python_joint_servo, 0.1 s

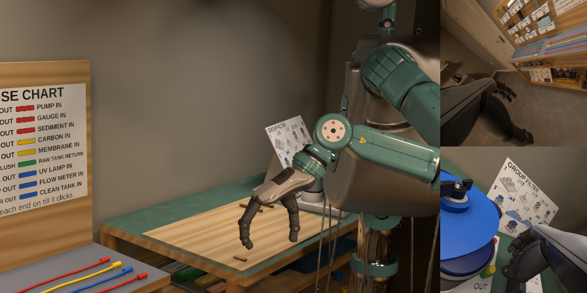R joints -29 21 82 83 54 -65 -35, 31 -716 151, 1 -2 -100, 70 -71 2, 28, tips 15 25 124, 23 69 125, 7 68 126. L joints -49 41 51 136 42 -73 34, 248 500 277, 0 0 -100, -87 -50 0, 77, tips 15 -1 124, 24 -93 126, 7 -93 126. Torso joints 487. Base. Camera 182 1500 658, 16 -96 -21, -98 -17 3
right.servo_j([-0.509, 0.362, 1.435, 1.442, 0.944, -1.133, -0.604])
right.gripper.move(0.028)
right.move_thumb(0.015, 0.025, 0.124)
right.move_index(0.023, 0.069, 0.125)
right.move_middle(0.007, 0.068, 0.126)
left.servo_j([-0.855, 0.709, 0.897, 2.382, 0.737, -1.272, 0.600])
left.gripper.move(0.077)
left.move_thumb(0.015, -0.001, 0.124)
left.move_index(0.024, -0.093, 0.126)
left.move_middle(0.007, -0.093, 0.126)
torso.move(0.487)
base.move(0.000, 0.000, 0.000)

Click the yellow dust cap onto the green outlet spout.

right.servo_j([-0.528, 0.405, 1.453, 1.458, 0.952, -1.178, -0.562])
right.gripper.move(0.040)
right.move_thumb(0.016, 0.017, 0.124)
right.move_index(0.023, 0.077, 0.125)
right.move_middle(0.007, 0.076, 0.126)
left.move_index(0.024, -0.094, 0.126)
